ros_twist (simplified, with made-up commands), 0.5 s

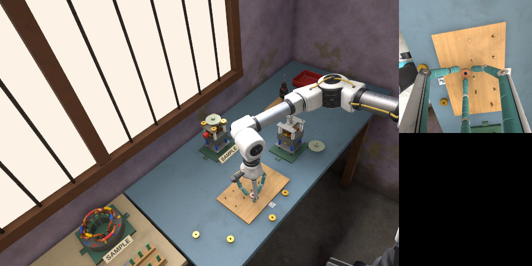R 513 97 22, 0 0 -100, 78 -63 0, 34, tips 0 -24 200, 20 12 199, -20 11 200. Base. Camera 81 602 1004, 59 -43 -68, -69 -71 -15

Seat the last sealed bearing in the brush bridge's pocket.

twist: {linear: {x: 0.000, y: 0.000, z: -0.003}, angular: {x: 0.00, y: 0.00, z: 0.00}}
gripper: {position: 0.006}
thumb: {thumb_x: 0.000, thumb_y: 0.018, thumb_z: -0.002}
index: {index_x: -0.016, index_y: -0.008, index_z: -0.002}
middle: {middle_x: 0.015, middle_y: -0.009, middle_z: -0.002}
cmd_vel: {linear: {x: 0.000, y: 0.000}, angular: {z: 0.000}}
